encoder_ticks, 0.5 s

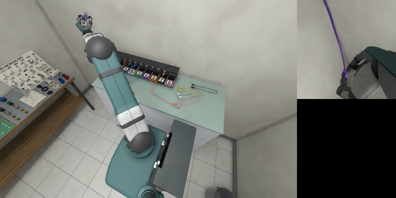R joints 36 38 82 -55 -111, 664 -489 520, 18 -83 53, 98 21 0, 4, tips 18 33 107, 18 60 108, 7 45 62. Torso joints 863. Base. Head -66 55. Camera -31 107 784, 23 -52 -82, -91 -41 0
2461,2482,2982,1417,788,4,18,33,107,18,60,108,7,45,62,863,0,0,2048,1298,2674

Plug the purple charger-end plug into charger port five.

2459,2485,2979,1418,787,0,18,42,101,20,50,104,7,45,63,863,0,0,2048,1298,2673
